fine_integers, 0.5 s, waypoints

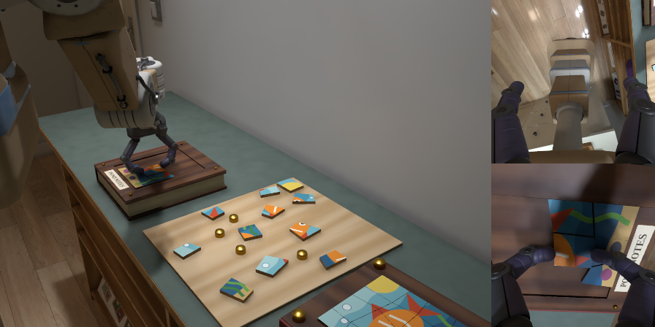R 465 -365 55, -4 0 -100, -34 94 1, 41, tips 0 -29 131, 0 29 131. L 282 -31 330, 0 0 -100, 0 -100 0, 126, tips 0 75 146, 0 -74 147. Base. Camera -551 -323 551, 87 -23 -44, -27 -96 -3
46538,-36466,5526,5319,-30594,-87,4123,0,-2899,13066,0,2884,13099,28244,-3056,32966,-31402,5,33,12610,0,7457,14601,0,-7404,14655,0,0,0

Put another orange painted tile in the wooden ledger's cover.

46507,-36491,5778,5318,-30594,-88,4644,0,-3199,13066,0,3083,13099,28227,-3061,32971,-31412,4,17,12610,0,7457,14601,0,-7404,14655,-10,-26,5
